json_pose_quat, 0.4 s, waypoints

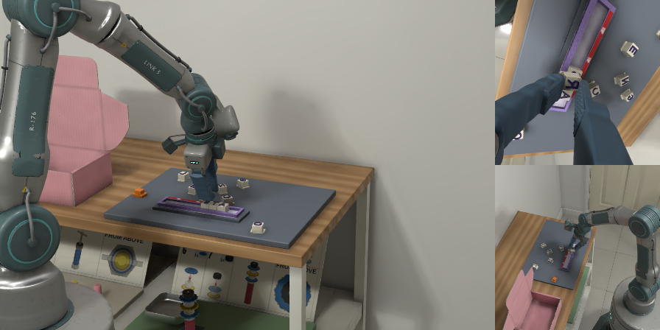R 419 -268 79, 36 -1 -93, 93 -8 36, 20. Base. Camera -1210 -671 739, 92 18 -34, 18 -98 -2
{"arm": {"position": [0.419, -0.268, 0.079], "rotation": [0.128, 0.722, 0.668, 0.128], "gripper": 0.020}, "base": [0.000, 0.000, 0.000]}

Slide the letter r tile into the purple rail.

{"arm": {"position": [0.418, -0.332, 0.069], "rotation": [0.140, 0.769, 0.614, 0.109], "gripper": 0.016}}
